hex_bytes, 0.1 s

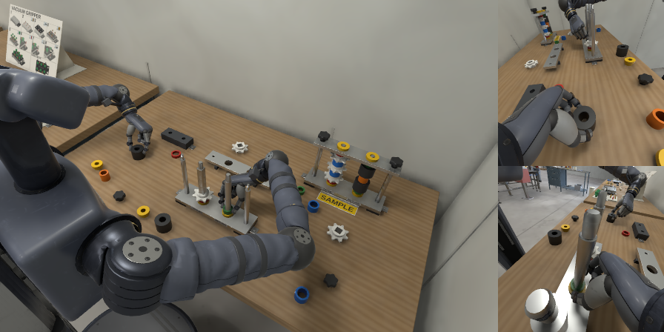R -33 801 655, -23 87 -42, -86 2 51, 16, tips 15 24 124, 15 65 125, 7 45 63, -10 43 56, -22 42 51. L -394 815 940, -13 88 -46, -96 0 27, 27, tips 15 -17 124, 15 -73 125, 6 -44 67, -10 -40 59, -21 -41 54. Camera 849, 3 69 73, 100 -4 0

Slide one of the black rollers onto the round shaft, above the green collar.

800800800800800800FEF800800800800800800800800800800800800800800800800800800800800800E098008008008008008008008007EE800800800800800800
